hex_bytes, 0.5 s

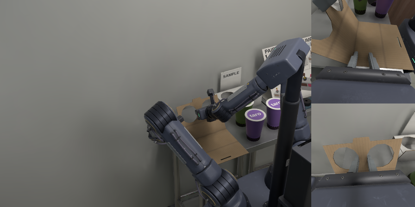R 137 1174 1550, -34 54 77, 92 0 40, 25. L 97 1266 1436, 73 61 33, 41 0 -91, 32. Base. Camera 1283, -4 58 81, 100 6 0

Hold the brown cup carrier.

8057F67A48008C47FFA31800800800800800800B67800800800
